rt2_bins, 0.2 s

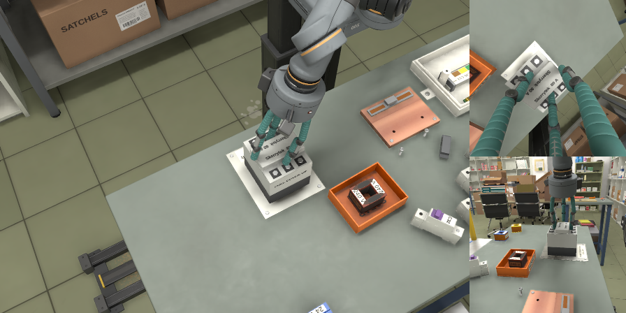R 389 -406 1154, 0 -31 -95, 0 -95 31, 64. Camera 876 -695 2072, -48 20 -86, 47 88 -5

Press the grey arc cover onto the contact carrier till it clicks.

0 128 128 122 128 128 128 135
